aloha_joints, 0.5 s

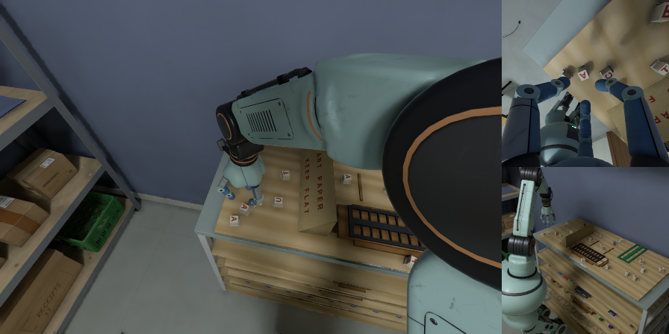R joints -39 20 102 -8 51 114, 364 303 969, 0 0 -100, 35 -94 0, 41, tips 0 -35 147, 22 13 147, -22 13 147. Torso joints 248. Base. Camera 49 225 1489, 61 12 -78, 20 -98 0
[-0.688, 0.349, 1.773, -0.133, 0.898, 1.982, 0.29, 0.000, -0.035, 0.147, 0.022, 0.013, 0.147, -0.022, 0.013, 0.147, 0.248, 0.000, 0.000, 0.000]

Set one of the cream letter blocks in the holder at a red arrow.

[-0.686, 0.365, 1.785, -0.136, 0.870, 2.063, 0.11, 0.000, -0.016, 0.143, 0.007, 0.004, 0.141, -0.007, 0.004, 0.141, 0.248, 0.000, 0.000, 0.000]
